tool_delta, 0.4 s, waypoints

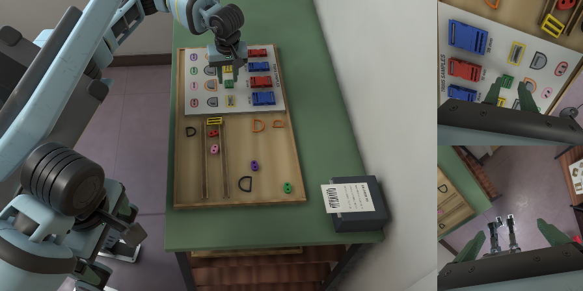R -191 596 225, 0 100 0, -27 0 -96, 110. L 12 839 836, 1 100 0, -99 1 -13, 34. Base. Camera 907, -2 82 57, 100 2 0

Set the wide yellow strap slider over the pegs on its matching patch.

R500500500 L551525493507505439496 B500500500
